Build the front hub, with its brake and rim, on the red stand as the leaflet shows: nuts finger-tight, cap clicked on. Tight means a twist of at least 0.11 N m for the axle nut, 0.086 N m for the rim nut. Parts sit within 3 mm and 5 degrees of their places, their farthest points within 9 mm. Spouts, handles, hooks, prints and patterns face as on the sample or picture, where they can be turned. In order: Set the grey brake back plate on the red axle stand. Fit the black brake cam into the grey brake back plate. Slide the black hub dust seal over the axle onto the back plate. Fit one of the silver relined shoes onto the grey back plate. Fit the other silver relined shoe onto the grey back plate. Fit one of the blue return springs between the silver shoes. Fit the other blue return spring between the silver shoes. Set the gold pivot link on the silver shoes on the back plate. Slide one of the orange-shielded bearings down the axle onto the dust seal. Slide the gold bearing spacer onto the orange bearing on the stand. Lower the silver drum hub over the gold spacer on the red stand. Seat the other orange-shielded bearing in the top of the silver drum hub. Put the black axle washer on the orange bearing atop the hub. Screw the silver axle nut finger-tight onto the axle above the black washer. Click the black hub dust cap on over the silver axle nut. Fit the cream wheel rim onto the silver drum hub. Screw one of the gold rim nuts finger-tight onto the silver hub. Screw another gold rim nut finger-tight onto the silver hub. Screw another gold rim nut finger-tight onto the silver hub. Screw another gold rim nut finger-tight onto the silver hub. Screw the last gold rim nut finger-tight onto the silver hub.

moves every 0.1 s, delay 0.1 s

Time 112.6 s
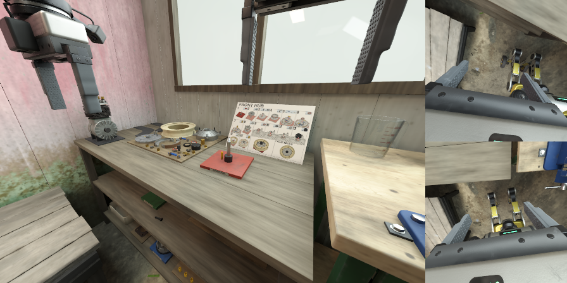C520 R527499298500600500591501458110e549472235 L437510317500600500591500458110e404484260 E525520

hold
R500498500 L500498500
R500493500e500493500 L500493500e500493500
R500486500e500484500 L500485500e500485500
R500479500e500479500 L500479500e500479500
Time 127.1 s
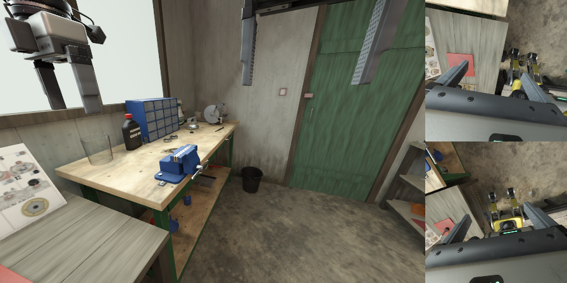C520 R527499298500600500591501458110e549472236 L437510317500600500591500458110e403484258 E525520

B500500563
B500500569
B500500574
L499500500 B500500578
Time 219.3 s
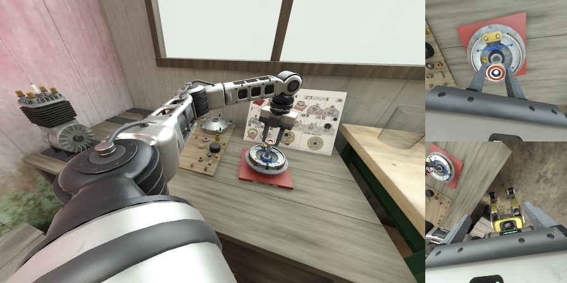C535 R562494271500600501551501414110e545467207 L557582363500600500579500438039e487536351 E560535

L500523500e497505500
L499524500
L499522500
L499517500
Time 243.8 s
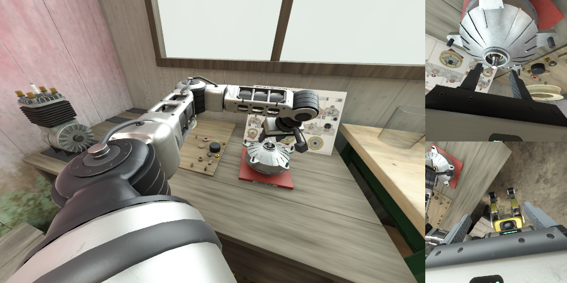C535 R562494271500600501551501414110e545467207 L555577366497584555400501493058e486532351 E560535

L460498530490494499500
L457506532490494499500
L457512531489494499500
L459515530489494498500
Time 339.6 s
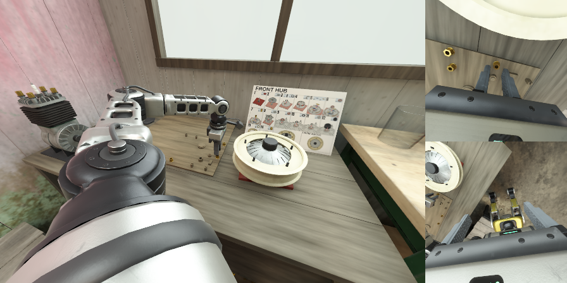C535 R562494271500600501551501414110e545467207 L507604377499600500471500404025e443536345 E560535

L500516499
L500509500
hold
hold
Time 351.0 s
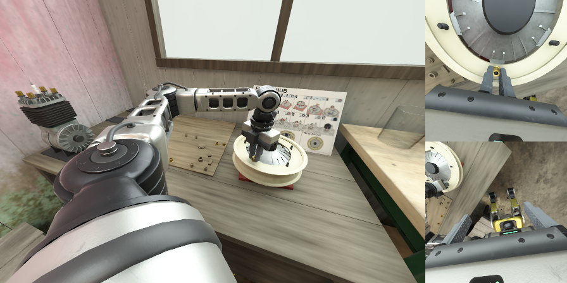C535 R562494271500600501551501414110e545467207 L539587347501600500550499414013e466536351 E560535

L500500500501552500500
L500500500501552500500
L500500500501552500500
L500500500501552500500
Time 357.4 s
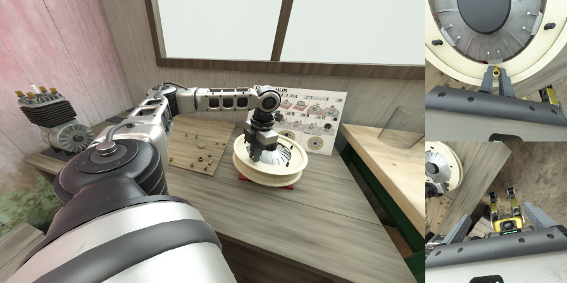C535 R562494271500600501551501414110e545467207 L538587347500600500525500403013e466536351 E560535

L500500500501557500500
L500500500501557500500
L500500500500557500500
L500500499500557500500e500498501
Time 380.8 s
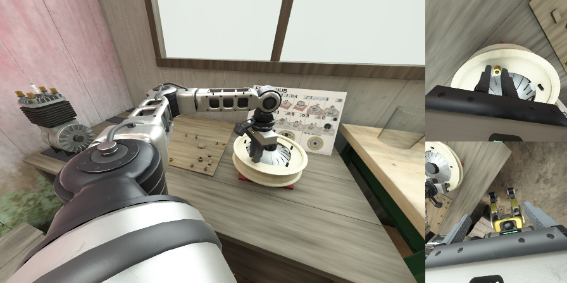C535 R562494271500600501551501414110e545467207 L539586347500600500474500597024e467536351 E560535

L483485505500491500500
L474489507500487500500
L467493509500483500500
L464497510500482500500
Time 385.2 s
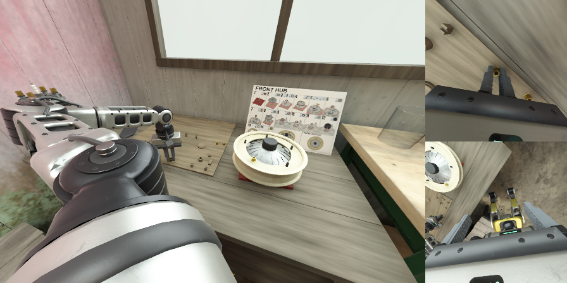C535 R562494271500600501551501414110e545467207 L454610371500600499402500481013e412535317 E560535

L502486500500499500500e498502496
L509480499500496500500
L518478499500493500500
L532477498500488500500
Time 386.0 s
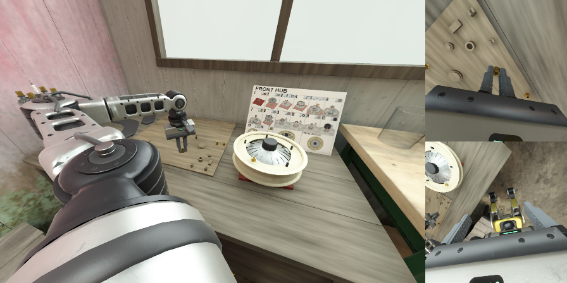C535 R562494271500600501551501414110e545467207 L472595370500600500410500457013e417535324 E560535

L547480498500481500500
L547480498500481499500
L547481497500481499500
L547482497500481500500
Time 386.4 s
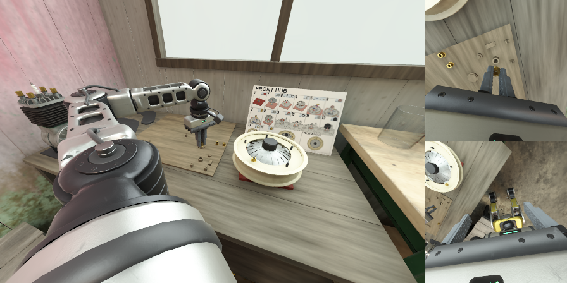C535 R562494271500600501551500414110e545467207 L490587370500600500422500437013e429535336 E560535

L547483498500481500500
L547484498500481500500
L547484498500481500500
L547486498500481500500e543495515
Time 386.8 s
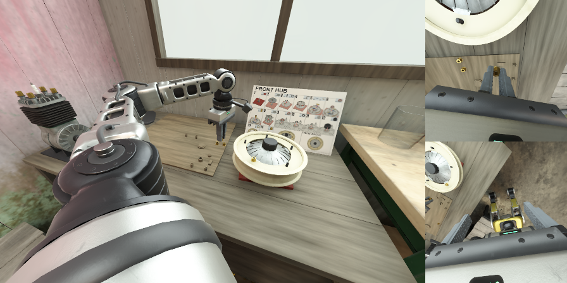C535 R562494271500600501551500414110e545467207 L512579368500600500446500416013e445534345 E560535

Re499501500 L547487498501481499500e543493512
L547489498501481499500e544493509
L547489498500481500500e545494506
L547491498500481500500e545493503
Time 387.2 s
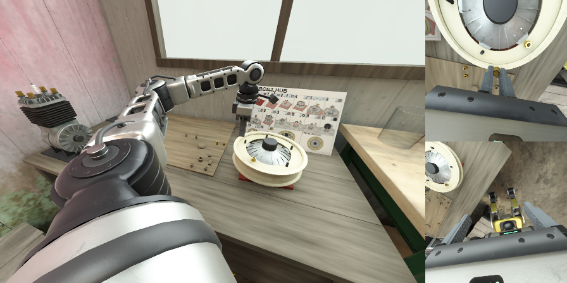C535 R562494271500600501551501414110e545467207 L530573368500600500468500405013e464532351 E560534

L547494498500481500500
L547498498500482500500
L547502498501482500500
L546506498501481499500
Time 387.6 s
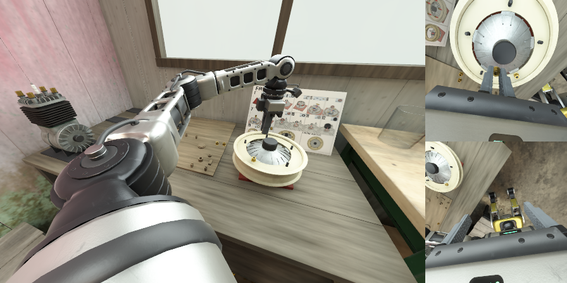C535 R562494271500600501551500414110e545467207 L552570367499600499499499400013e484529351 E560535

L546510498501481499500
L545514498500482499500
L542516498500484500500
L530516499500488500500
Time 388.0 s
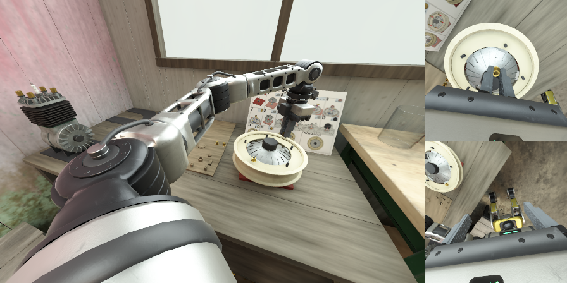C535 R562494271500600501551500414110e545467207 L572574366499600500526500403013e504530346 E560535

L517514500501493500500
L507509501
hold
hold
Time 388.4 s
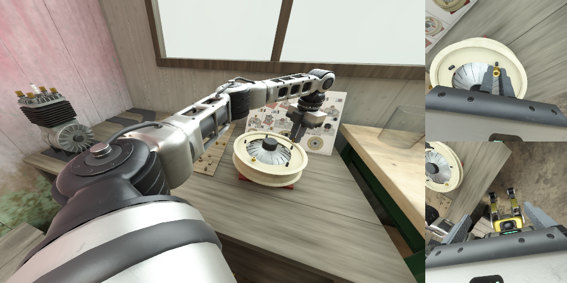C535 R562494271500600501551500414110e545467207 L581579365499600500538501407013e514532341 E560535

hold
L499500499499500499500
hold
L499505499500500499500
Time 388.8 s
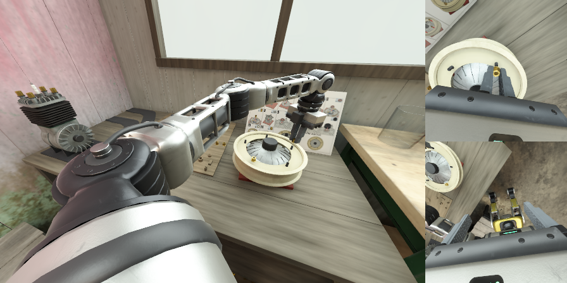C535 R562494271500600501551501414110e545467207 L581580365500600500538500407013e514532341 E560535

L500510499
L500512500
L500512500
L500512500e499503500
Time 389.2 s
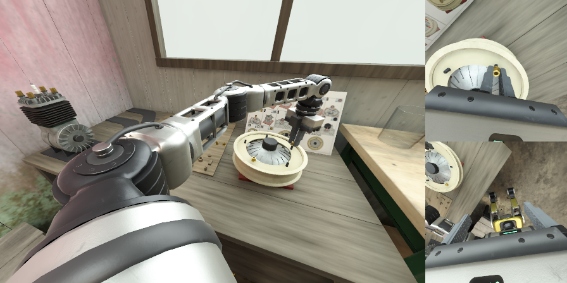C535 R562494271500600501551501414110e545467207 L581583365500600500538500407013e513534342 E560535

L500512500500503500500e499503501
L499510500500520500500e499503501
L499504500500539500500e499502501
L499501500500549500500e500500501
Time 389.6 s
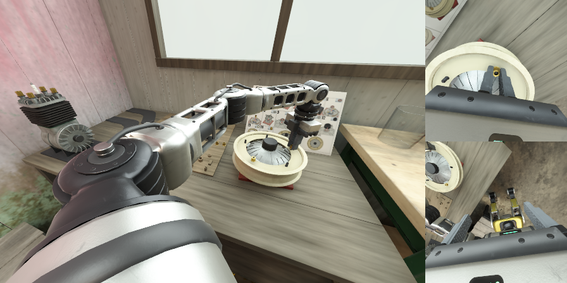C535 R562494271500600501551501414110e545466207 L581587365501600500527500404013e512535342 E560535

L499501500500551501500
L499501500501551501500
L499501500501551500500
L499501500501551500500
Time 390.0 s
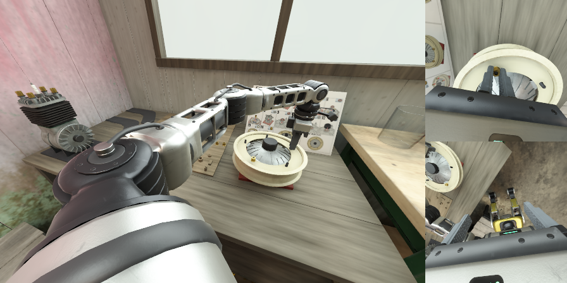C535 R562494271500600501551501414110e545467207 L581587365501600499457500410013e512535342 E560535

L499501501501551500500e500498501
L499501500501552500500
L499501500501552500500
L499501501501551500500
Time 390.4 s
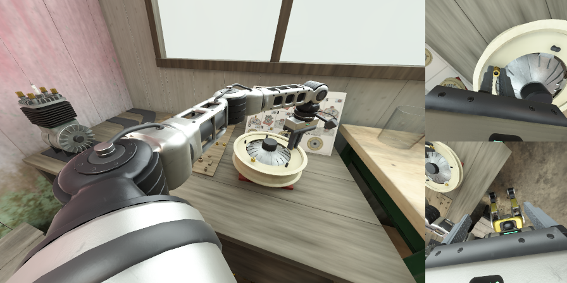C535 R562494271500600501551501414110e545466207 L581588365501600499404501472013e512536342 E560534

L499501501501551500500
L499501501501551500500e499498501
L499501501501551500500
L499500501501551500500
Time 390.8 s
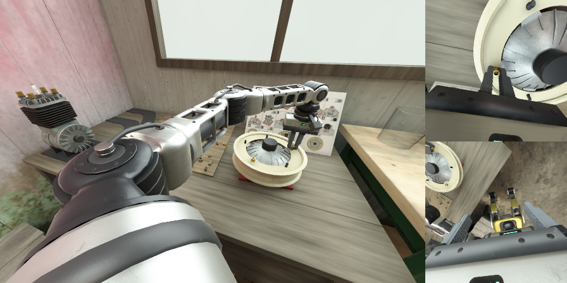C535 R562494271500600501551501414110e545466207 L581588365501600499410501544013e512536342 E560535

L499500501501548500500
L499500501500531500500
hold
hold
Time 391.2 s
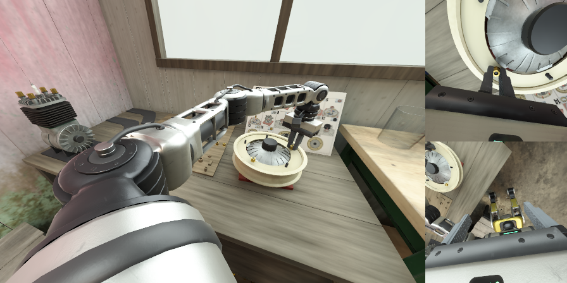C535 R562494271500600501551501414110e545466207 L581588365501600499446501584013e513536342 E560535

hold
L499500501500500500510
L499500501501500500508
L499500500
L500500499500500500500
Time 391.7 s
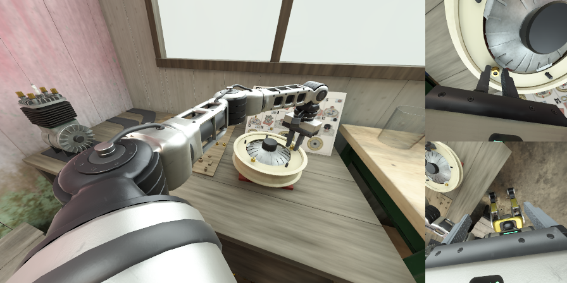C535 R562494271500600501551501414110e545466207 L581588365500600500447500585021e512536342 E560535

L500500500499487500500
Re500501500 L500500500499465500500e500497500
L500500500500449500500
L500499500500444500500
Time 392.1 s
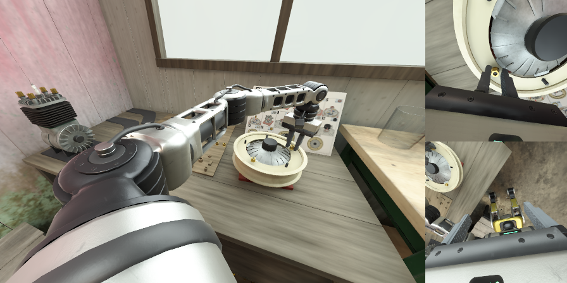C535 R562494271500600501551501414110e545466207 L581588365500600499435501576021e512536342 E560534

L500499500500443500500
L500500500500443500500
Re500501500 L500500500500443500500e501498500
L500500500499443500500
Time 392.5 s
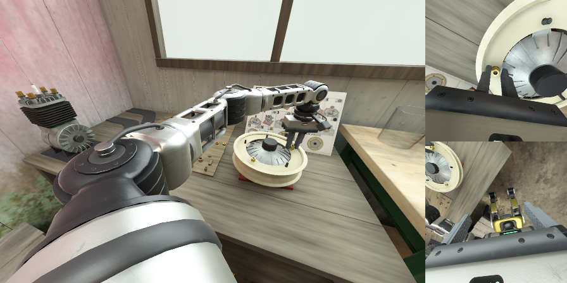C535 R562494271500600501551501414110e545466207 L581587365501600500400501495021e512536342 E560535

L500499500499443500500
L500500500499443500500
Re500501500 L500500500500442500500e501498499
L500500500500442501500
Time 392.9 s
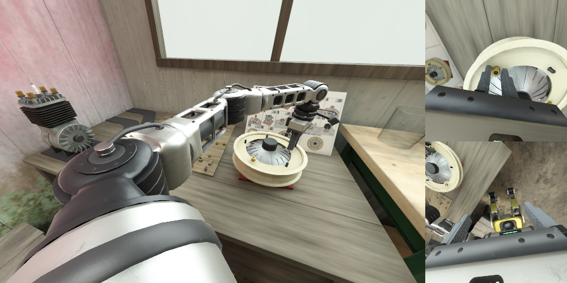C535 R562494271500600501551501414110e545466207 L581587365501600500437500423021e512536342 E560535

L500500500500443500500
L500500500499443500500
L500500500499443500500
L500500500499443500500e500499501
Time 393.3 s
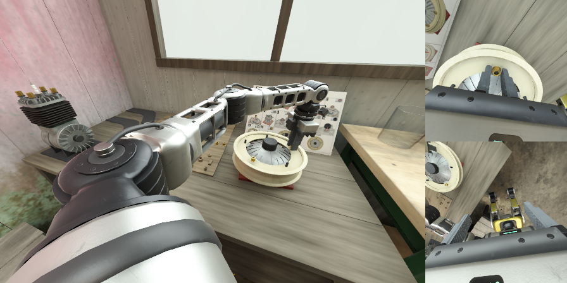C535 R562494271500600501551501414110e545467207 L581587365501600500505500400021e512536342 E560535

L500500500500443500500
L500499500500443500500
L500500500500443500500e500500501
L500501500499443500500
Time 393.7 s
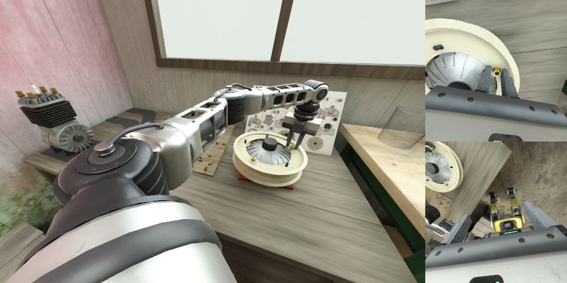C535 R562494271500600501551501414110e545467207 L581587365501600500584499445021e512536342 E560535

L500500500499455500500
L500500500500477500500
L500500500
hold
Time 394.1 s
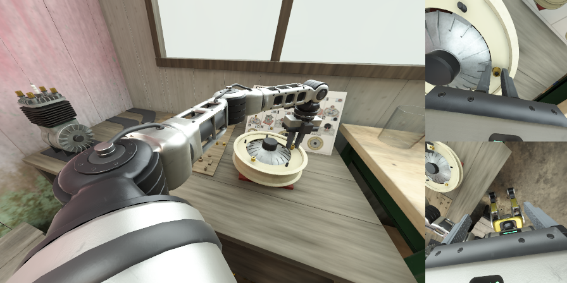C535 R562494271500600501551501414110e545467207 L581587365501600500600499504021e512536342 E560535

L500500500500500500479
hold
hold
hold
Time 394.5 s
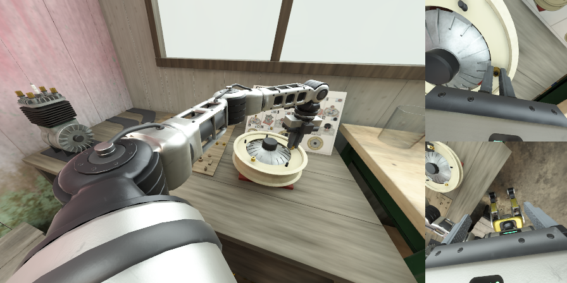C535 R562494271500600501551501414110e545467207 L581587365501600500600499504013e512536342 E560535

L499500500500512500500
L499500500500532500500e500498501
L499500500500547500500
L499500500500552500500
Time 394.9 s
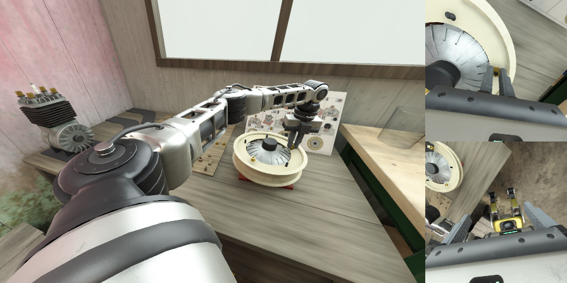C535 R562494271500600500551501414110e545467207 L581587365501600500597499475013e512536342 E560535

L499500500500553501500
L499500500501553500500e500498501
L498500500501553500500
L498500500501552500500
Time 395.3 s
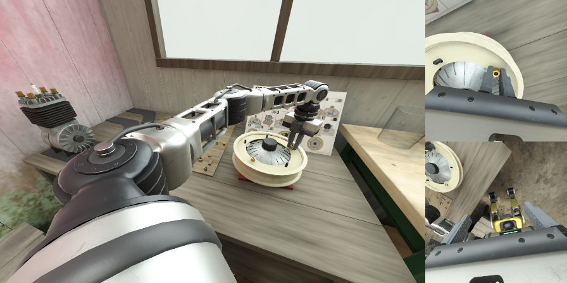C535 R562494271500600501551501414110e545466207 L581587365501600500560499420013e512536342 E560535

L498501501500552501500
L498501501500553501500
Re500501500 L498500501501553500500e499497500
L498500501501553500500
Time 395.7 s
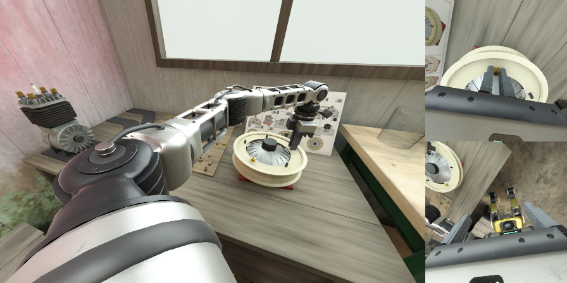C535 R562494271500600501551501414110e545466207 L581588365501600499479500402013e513536342 E560534

L498500501501553500500
L498500501501553500500
L499500501501553500500
L499501501501552500500e499498501
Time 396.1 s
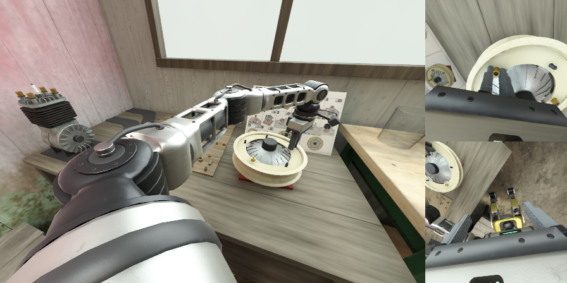C535 R562494271500600501551501414110e545466207 L581587365501600499417500444013e512536342 E560535

L499501501501552500500
L499500501501553500500
L499500501501553500500
L499500501501553500500
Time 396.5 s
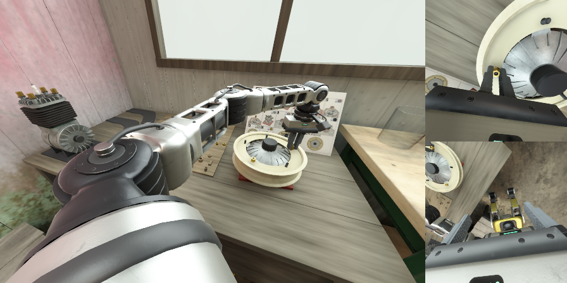C535 R562495271500600501551501414110e545466207 L581588365500600499401500517013e512536342 E560535

L499500501501553500500
L500500501500552499500e498498501
L500500501500541499500
L500500500501520500500
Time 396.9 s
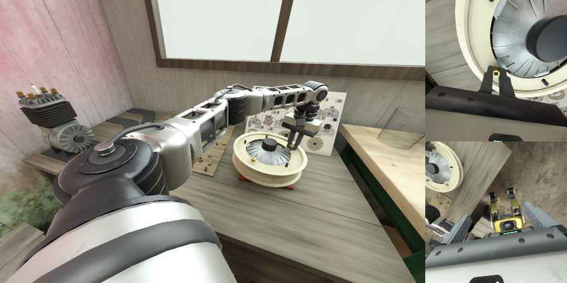C535 R562495271500600501551501414110e545466207 L581588365500600499434501575013e512536342 E560535

L500500500500505500500
hold
hold
L500500500500500500510
L500500500500500500508
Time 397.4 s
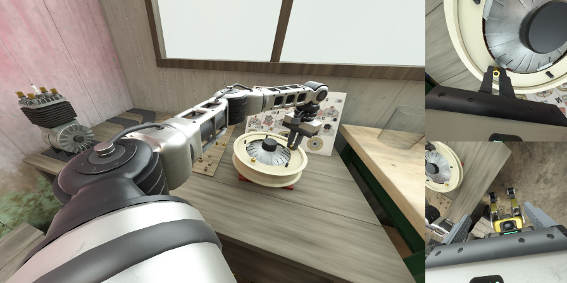C535 R562495271500600501551501414110e545466207 L581588365500600500448500586013e513536342 E560535

hold
L500500500
L500500500500488500500
L500500500500465500500
